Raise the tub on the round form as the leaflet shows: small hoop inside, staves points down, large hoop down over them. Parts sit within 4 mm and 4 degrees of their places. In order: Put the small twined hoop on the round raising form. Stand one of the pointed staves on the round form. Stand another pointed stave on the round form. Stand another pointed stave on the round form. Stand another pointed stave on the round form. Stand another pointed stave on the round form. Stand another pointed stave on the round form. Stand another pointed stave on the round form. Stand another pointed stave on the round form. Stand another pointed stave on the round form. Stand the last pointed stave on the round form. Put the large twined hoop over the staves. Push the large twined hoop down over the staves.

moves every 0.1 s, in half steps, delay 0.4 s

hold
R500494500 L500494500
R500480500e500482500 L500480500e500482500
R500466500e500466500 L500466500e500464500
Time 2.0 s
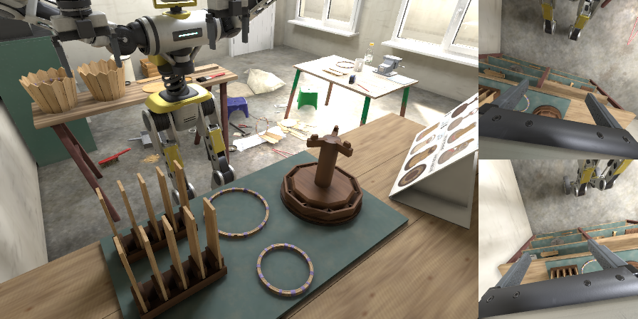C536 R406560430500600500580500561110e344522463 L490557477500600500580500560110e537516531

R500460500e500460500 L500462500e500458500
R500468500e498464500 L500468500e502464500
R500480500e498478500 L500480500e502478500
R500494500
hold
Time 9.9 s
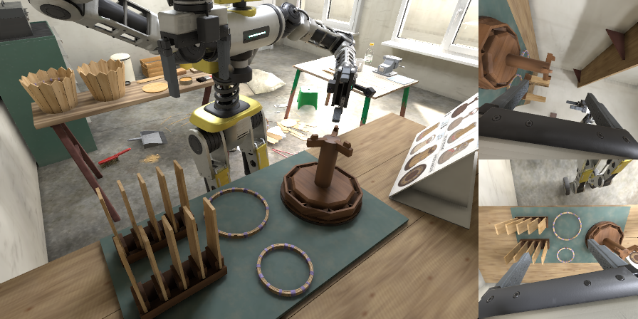C536 R480551380500600500569500572110e414513402 L567584432465500406500400500110e602578553

R496502496500508498500
R494504492502518494500
R493506486504526492500
R489510481506532492500
R489514479509538490500
R489516477511546489500
R488520473513554489500e484540493
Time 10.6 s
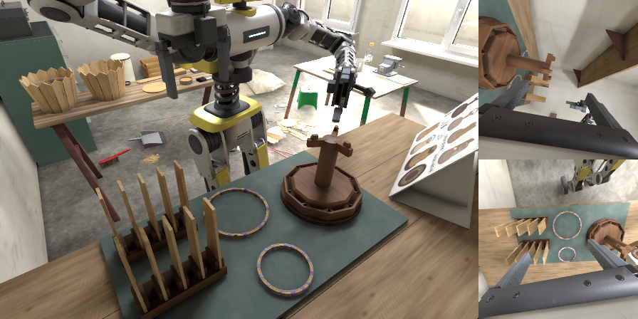C536 R480552379502600501574498567110e413514402 L567584432465500406500400500110e602578553

R490526471515558489500e487546489
R494532470519560491500e489550487
R500538470523564491500e495552484
R506542470526566494500e499554482
R514544471528566496500e505554478
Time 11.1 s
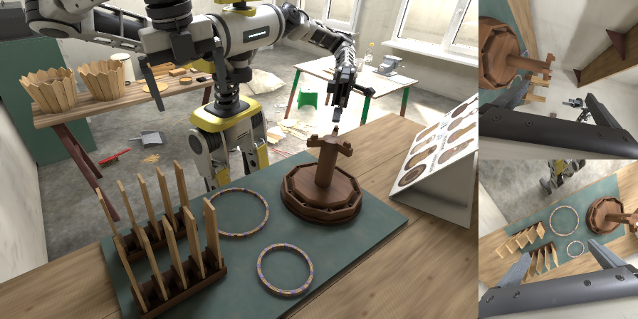C536 R477556373513599507594485532110e408523401 L567584432465500406500400500110e602578553

R522548473530566500500e511554475
R529550476532566504500e520550469
R537550478534564508500e526546467
R545546481531562512500e536542466
R553544483529560516500e542534464 Le500502500
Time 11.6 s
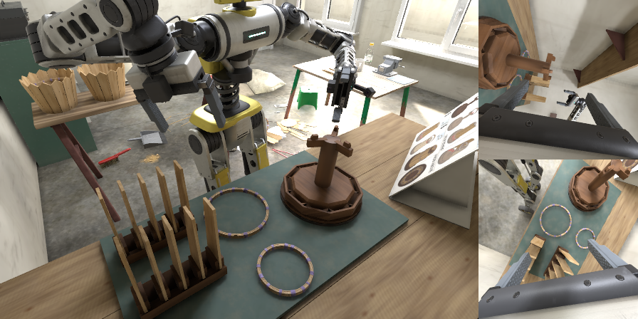C536 R477566364528595516592478468110e407537397 L567584431465500406500400500110e602578553

R557540485527558520500e546524463
R563536486527562524500e554514461
R561532488523558525500e554504467 Le500498500
R555524487514554527500e552496469
R551516487508552529500e554488471
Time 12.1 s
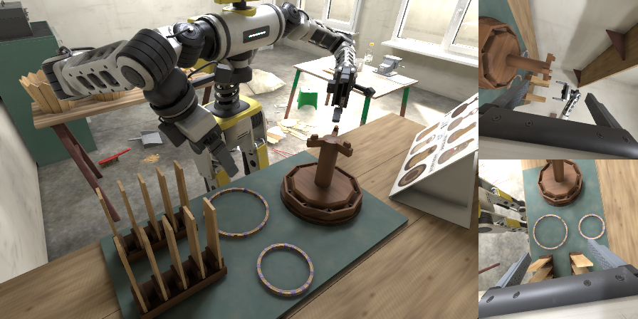C536 R488579359533591526559502419110e416549388 L567584431465500406500400500110e602578553

R545512485504552530500e553480477 Le502498500
R539506482500550528500e551474481
R535498480496548526500e547468487
R529494478493548524500e543468488
R521490475489546521500e537470492
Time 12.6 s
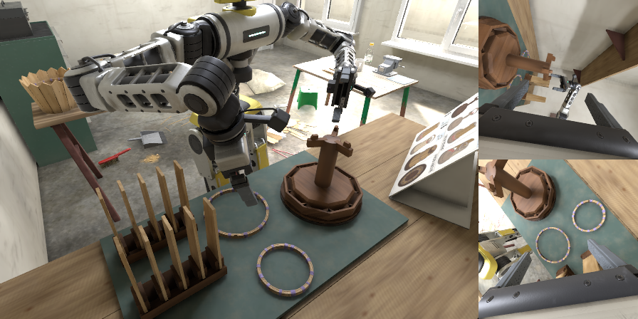C536 R504587355524593527505527404110e431550379 L567584431465500406500400500110e602577553

R515488477489540519500e532464496
R511486477487536515500e528468498
R509484478487532513500e522468501
R505486482489528511500e520474501
R503488484490522507500e516478501
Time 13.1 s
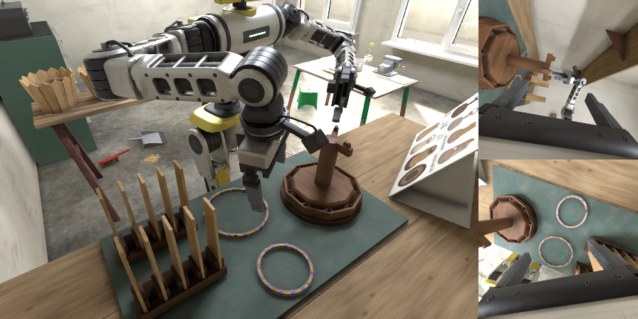C536 R513586349511598515456518412110e444542375 L567584431465500406500400500110e602577553

R501490486492516506500
R500492492496510502500
R500498498498504500500
hold
hold
